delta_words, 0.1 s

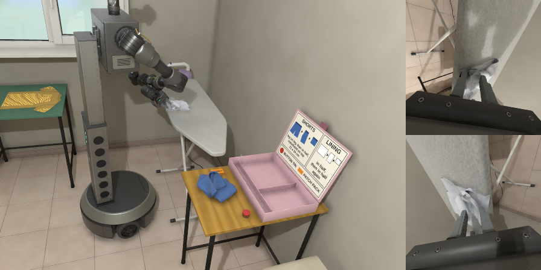R -160 937 1868, 60 64 48, -63 75 -20, 27. L -184 938 1953, 76 65 2, 64 -74 20, 29. Base. Camera 1049, 5 53 85, 100 -9 0

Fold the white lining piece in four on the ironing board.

R left 8 up 8 near 7 open 4 L left 10 up 9 near 2 open 1 B500500500
